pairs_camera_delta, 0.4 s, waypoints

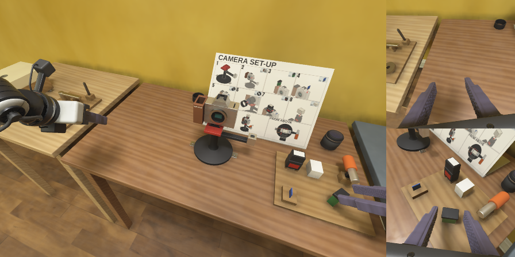R 429 179 500, -31 12 94, 89 -32 33, 55. L -304 -25 554, 3 7 100, 100 3 -4, 61. Base. Head 3 44. Camera 557, 0 -72 -69

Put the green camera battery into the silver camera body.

R: position x=-5 y=+2 z=+18 rotation rx=+0.2 ry=+0.0 rz=+0.0 grip=-40 | L: position x=+0 y=+0 z=+0 rotation rx=-0.1 ry=+0.1 rz=+0.2 | base forward=+0 left=+0 turn_left=+0.0 | head pan=-0.1 tilt=+0.0
